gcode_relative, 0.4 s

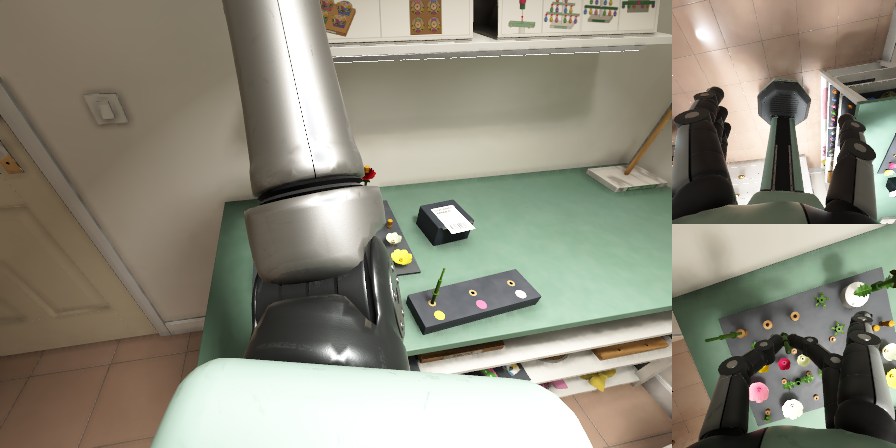R 211 -809 186, -4 -42 -91, -100 0 5, 2, tips 0 -9 145, 23 82 144, 0 11 146, -23 83 144. L 484 34 333, 0 0 -100, 0 -100 0, 126, tips 0 76 145, 23 -74 147, 0 -74 147, -23 -74 147. Base. Head -86 41. Camera 60 -86 643, 5 -76 -65, -100 -7 0

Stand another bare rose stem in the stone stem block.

T1 G91 G1 X-67.7 Y38.7 Z-1.9 A0.3 B-0.6 C-30.1 S0.0
T2 G91 G1 X-0.4 Y-0.5 Z0.2
